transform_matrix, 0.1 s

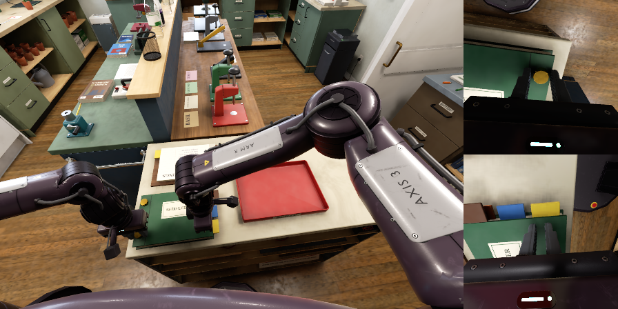R 346 107 46, 0 0 -100, -98 -21 0, 13. L 293 314 49, -1 0 -100, -25 97 0, 31. Base. Head 4 50. Camera 131 9 665, 63 5 -77, 7 -100 0
right matrix: 0.207 -0.978 0.000 0.346 -0.978 -0.207 -0.002 0.107 0.002 0.000 -1.000 0.046; gripper: 0.013
left matrix: -0.968 -0.253 -0.006 0.293 -0.253 0.968 -0.001 0.314 0.006 0.000 -1.000 0.049; gripper: 0.031
base: 0.000 0.000 0.000
head: 0.074 0.880

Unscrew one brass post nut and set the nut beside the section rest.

right matrix: 0.207 -0.978 -0.001 0.346 -0.978 -0.207 -0.004 0.106 0.004 0.002 -1.000 0.044
left matrix: -0.969 0.248 0.002 0.294 0.248 0.969 -0.001 0.315 -0.002 -0.001 -1.000 0.050
base: 0.000 0.000 -0.001
